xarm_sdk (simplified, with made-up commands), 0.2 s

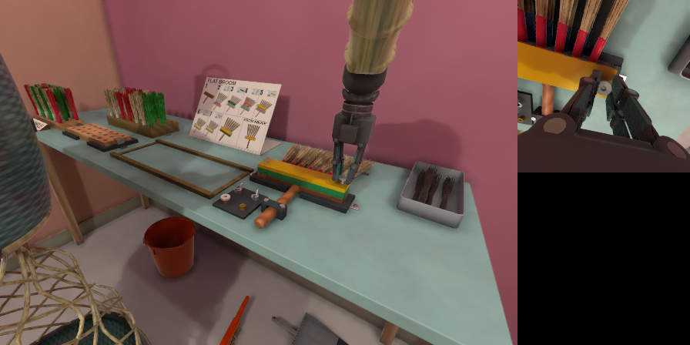R 718 -472 87, 0 -1 -100, 18 -98 1, 20. Base. Camera 175 -690 355, 65 62 -45, 70 -72 2
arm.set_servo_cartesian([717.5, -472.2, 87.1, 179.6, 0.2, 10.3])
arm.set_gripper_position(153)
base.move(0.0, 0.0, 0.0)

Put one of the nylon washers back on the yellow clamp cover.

arm.set_servo_cartesian([717.5, -471.8, 81.4, 179.6, 0.2, 10.3])
arm.set_gripper_position(117)
